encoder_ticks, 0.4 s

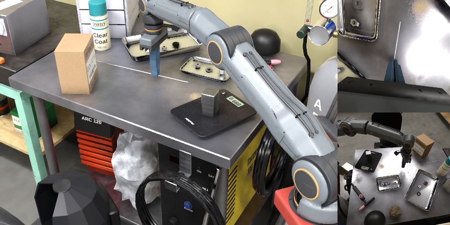R joints 75 60 37 0 83 -31, 296 -779 26, 1 0 -100, 69 72 0, 2. Torso joints 474. Camera 679 710 916, -23 -79 -57, -95 30 -3
2903,2728,2466,2051,2996,1692,2,474

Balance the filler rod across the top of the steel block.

2927,2577,2667,2051,2945,1668,0,474
